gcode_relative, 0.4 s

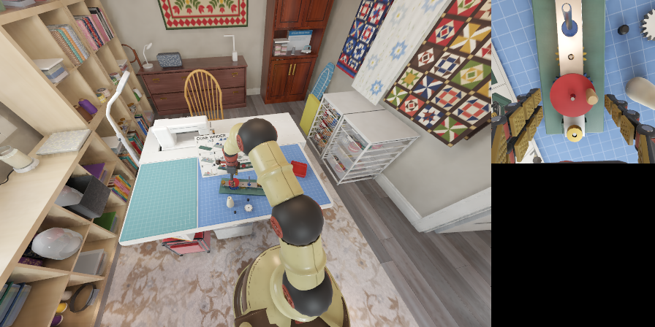R 654 79 99, 0 -1 -100, -94 34 0, 88. Camera 54 172 988, 61 -18 -77, -28 -96 0

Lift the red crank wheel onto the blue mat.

G91 G1 X0.6 Y0.1 Z-20.6
